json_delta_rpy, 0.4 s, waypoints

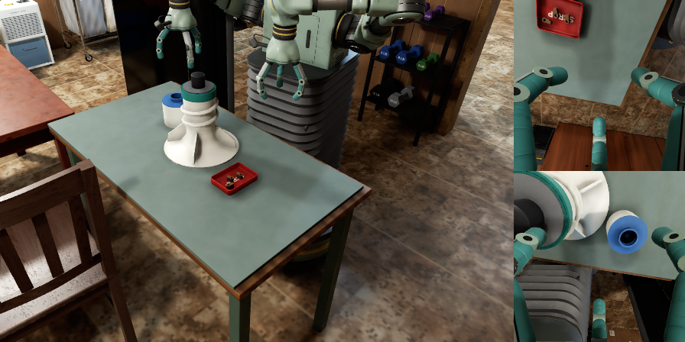R 442 -211 1042, 1 0 -100, -49 -87 -1, 125, tips 0 -71 147, 61 35 147, -61 35 147. L 459 158 1041, 0 0 -100, -84 -55 0, 80, tips 0 48 147, 42 -24 147, -42 -24 146. Base. Camera 1360 673 1550, -67 -43 -61, -56 83 3

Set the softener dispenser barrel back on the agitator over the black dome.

{"right": {"position": {"x": -34.1, "y": -75.9, "z": -160.0}, "rotation": {"roll": -0.2, "pitch": 0.4, "yaw": -27.2}, "grip": 0.89, "thumb": {"thumb_x": 0.0, "thumb_y": -0.2, "thumb_z": 0.0}, "index": {"index_x": 0.4, "index_y": 0.1, "index_z": -0.1}, "middle": {"middle_x": -0.4, "middle_y": 0.1, "middle_z": -0.1}}, "left": {"position": {"x": 0.3, "y": 0.1, "z": -0.2}, "rotation": {"roll": 0.1, "pitch": 0.0, "yaw": 0.0}, "grip": 0.57, "thumb": {"thumb_x": 0.0, "thumb_y": 0.3, "thumb_z": 0.0}, "index": {"index_x": 0.3, "index_y": -0.2, "index_z": 0.0}, "middle": {"middle_x": -0.3, "middle_y": -0.2, "middle_z": 0.0}}}
